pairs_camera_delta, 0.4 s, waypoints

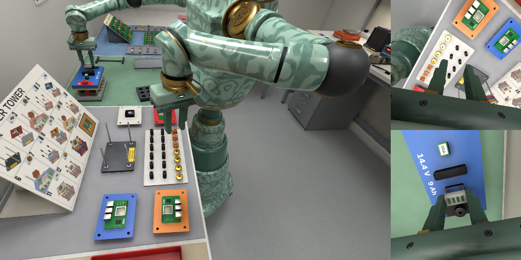R -529 -328 1059, -8 75 65, -98 5 -18, 33. L -53 -9 560, -9 75 66, -87 27 -42, 28. Base. Camera 1488, 9 -75 -65

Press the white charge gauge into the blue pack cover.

R: position x=+1 y=+3 z=+3 rotation rx=-0.1 ry=-0.1 rz=+0.0 grip=-10 | L: position x=+0 y=+0 z=+0 rotation rx=+0.5 ry=+0.0 rz=+0.2 | base forward=+0 left=+0 turn_left=+0.0
